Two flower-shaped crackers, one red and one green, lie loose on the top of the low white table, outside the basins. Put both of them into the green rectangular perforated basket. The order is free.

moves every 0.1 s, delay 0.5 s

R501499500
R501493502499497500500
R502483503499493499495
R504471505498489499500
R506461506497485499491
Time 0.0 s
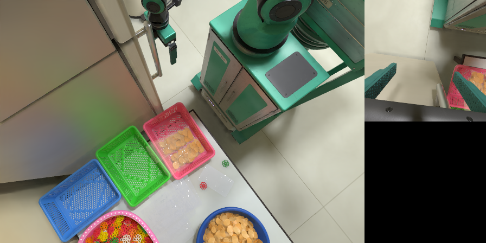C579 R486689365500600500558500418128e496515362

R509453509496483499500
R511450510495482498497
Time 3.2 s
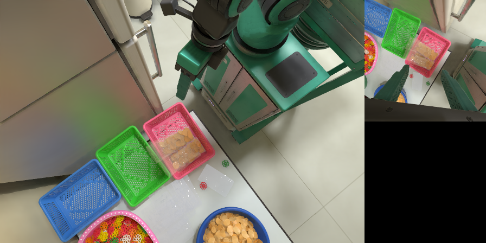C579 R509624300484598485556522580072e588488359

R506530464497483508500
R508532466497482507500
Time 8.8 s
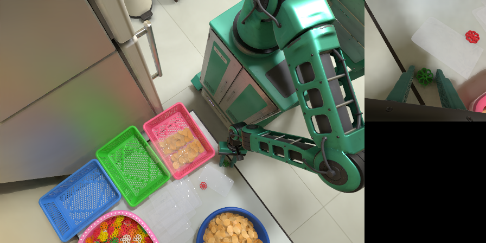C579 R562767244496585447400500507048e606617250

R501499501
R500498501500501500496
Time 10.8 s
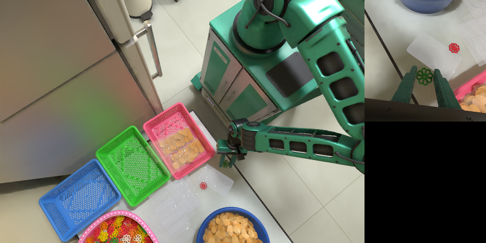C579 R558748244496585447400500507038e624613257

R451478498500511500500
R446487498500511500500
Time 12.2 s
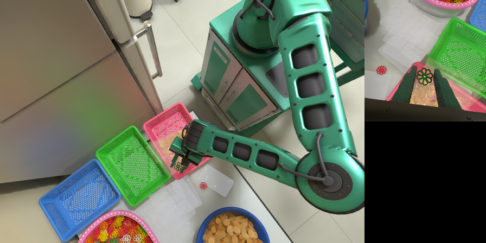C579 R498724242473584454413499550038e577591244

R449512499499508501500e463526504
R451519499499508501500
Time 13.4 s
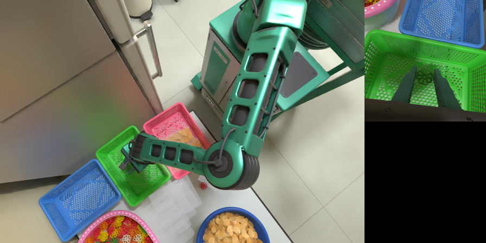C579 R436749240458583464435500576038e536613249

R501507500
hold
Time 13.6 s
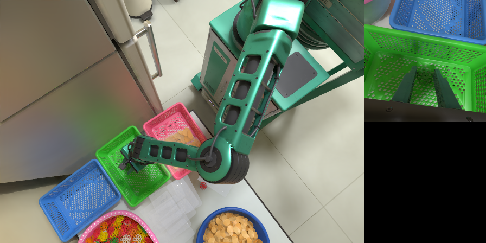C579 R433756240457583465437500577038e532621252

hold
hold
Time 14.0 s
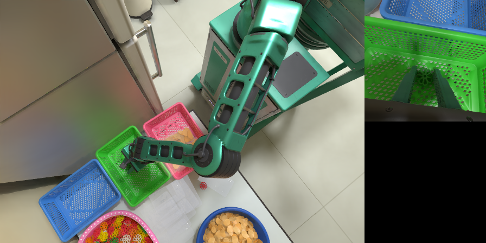C579 R431766240456583465437500578038e529628255

hold
R501498501
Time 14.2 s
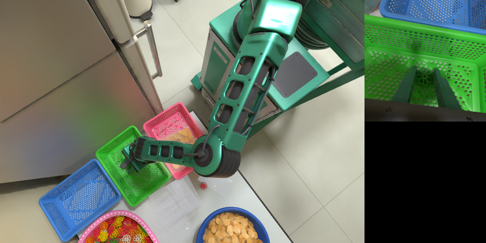C579 R431766240456582464437500578038e529629255

hold
hold
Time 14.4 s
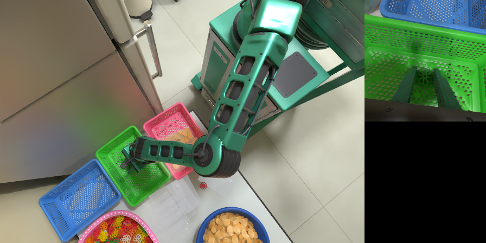C579 R431766240456582464437500578038e529629255

hold
R501498500500501500519
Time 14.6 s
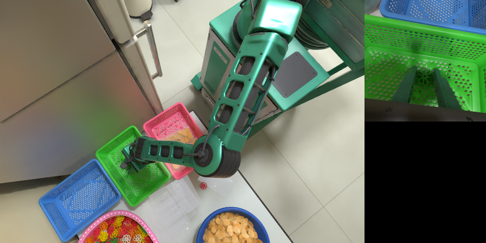C579 R431766240456583464437500578038e529629255

hold
hold
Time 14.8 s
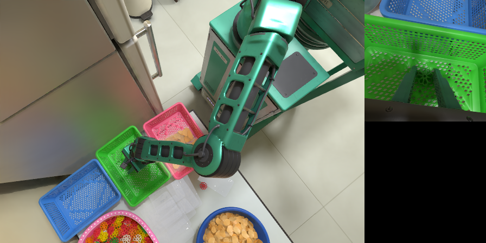C579 R431766240456583464437500578038e529629255

hold
R500499501
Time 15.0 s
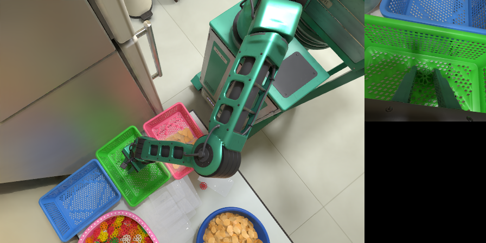C579 R431766240456583464437500578038e529628255

hold
R503493500
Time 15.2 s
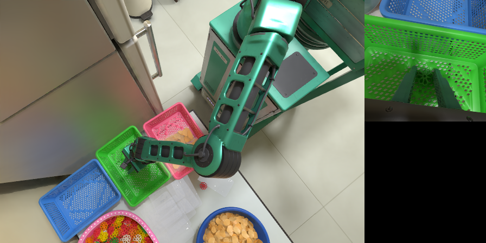C579 R431766240456583465438500578038e529628255

R510484499
R516472496500499500500
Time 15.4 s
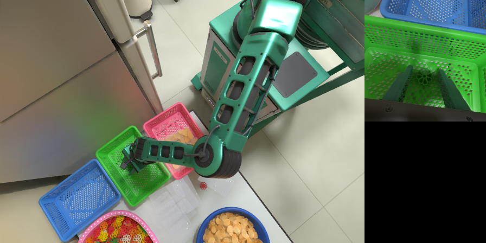C579 R431766240456583465438500578057e529628254

R522461495
R526455494500499500503
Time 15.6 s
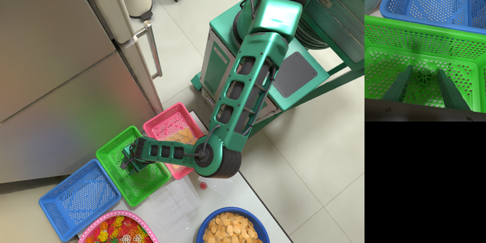C579 R431766240456583465438500578057e529628255

R528453493500499500500
R530456493
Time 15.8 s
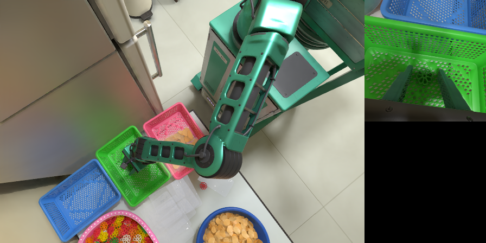C579 R432764240456583465438500578057e530628254

R535457492500499500500
R539462492e533475494
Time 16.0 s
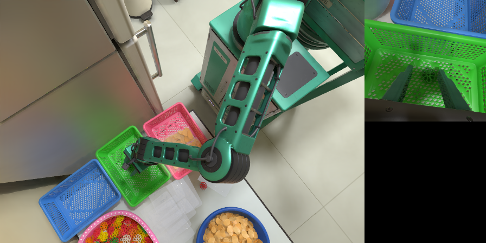C579 R436758239456582464437500578057e533623252

R543467490501499500500
R546474489501499500500
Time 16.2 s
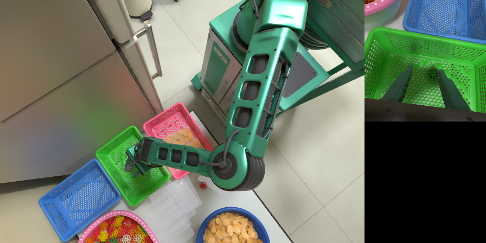C579 R440750238456582464437500578057e539615249

R549479488
R551486489500499500500
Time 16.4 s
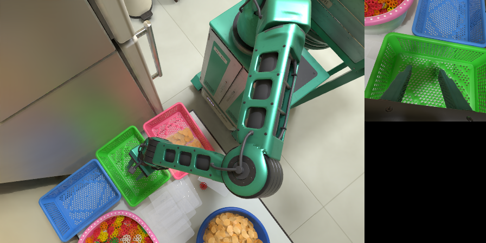C579 R446741236456582464437500577060e545607246

R553492488
R553496488500499500500e542499503
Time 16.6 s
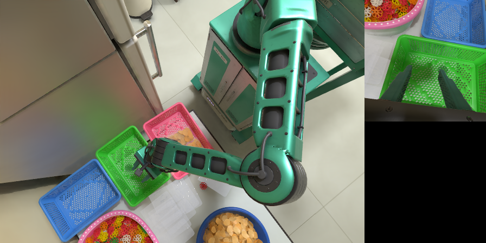C579 R456732234457582463436500577060e553600245

R553498488e542502505
R553500489500499500503e541503507
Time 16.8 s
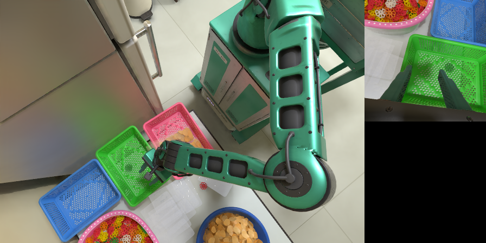C579 R466727231457583464435500576060e563594244

R552502488e538504508
R553508488500499500500e537509509
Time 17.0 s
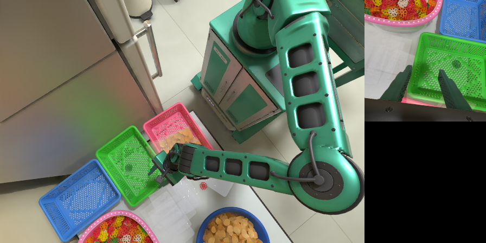C579 R477724229457583463435500576060e573589244

R551515489e534515508
R546523490e528523507
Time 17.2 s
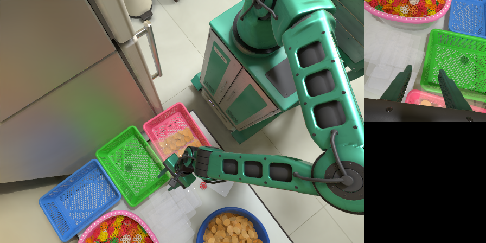C579 R485724227457583463434500575060e583587245

R542530491500499500500e522530506
R536537492e516537504
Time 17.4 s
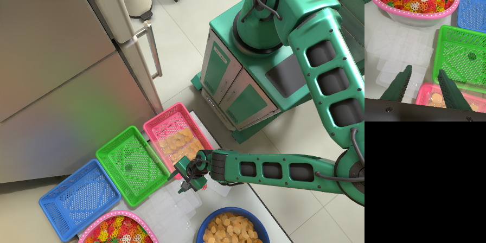C579 R496724224458583463434500575060e593586247

R529541495
R520536496
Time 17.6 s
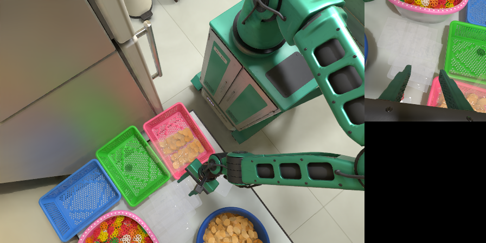C579 R510726221458583462433500575063e603586249

R512527498
R507516499
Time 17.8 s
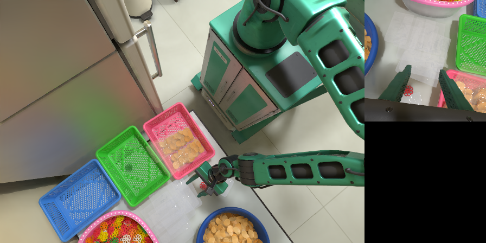C579 R519732218458583462433500574063e611589251

R503506500
hold
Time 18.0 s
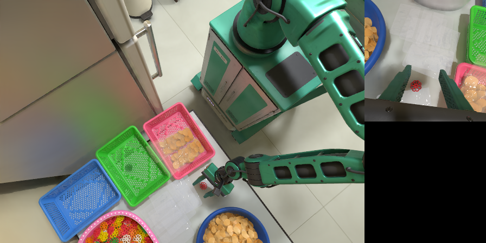C579 R525738217459583462433500574063e616596253

hold
hold
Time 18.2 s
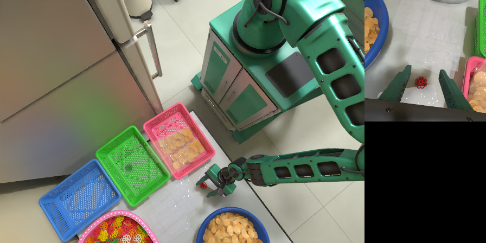C579 R529748216459583462433500574063e618602254

R500509501500500500496
R500520501
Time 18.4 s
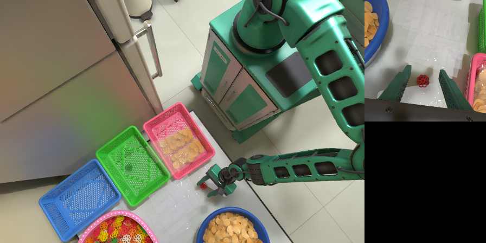C579 R530750216458583462433500574063e619606254

R499529501
R499531501
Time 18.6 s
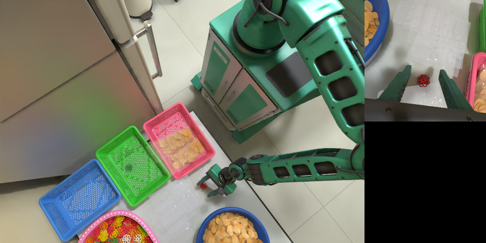C579 R531751216459583462433500574063e619606254

R499525501
R501518501500499500496
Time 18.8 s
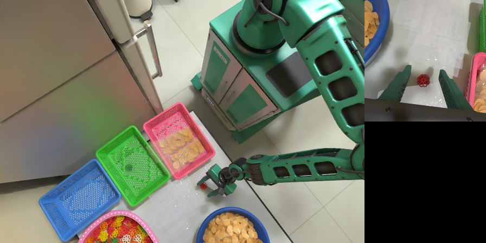C579 R531751216459583462433500574063e619606254

R501509500
R500503501500500500496
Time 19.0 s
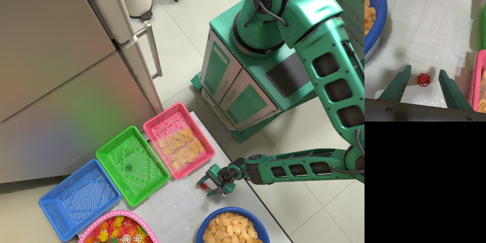C579 R531756216459583462433500574063e618610254

hold
R501498500500500500496
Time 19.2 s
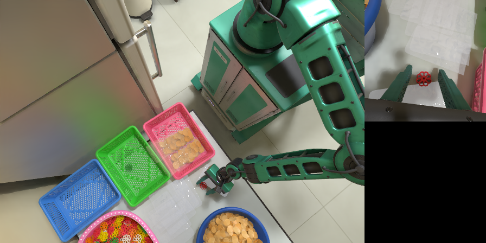C579 R530763216459583462433500574059e617616254

hold
R500499500500500500496
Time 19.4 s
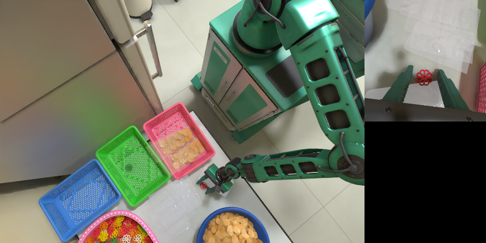C579 R530766216459583462432500574055e616619254

hold
R500499501500500500496
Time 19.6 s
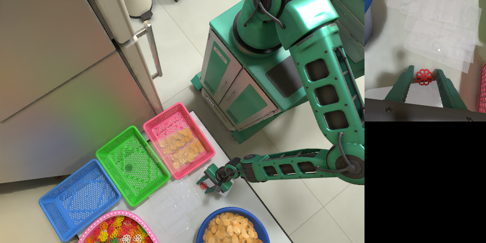C579 R530767216459583462432500574051e615620254

hold
R501499500500500500496
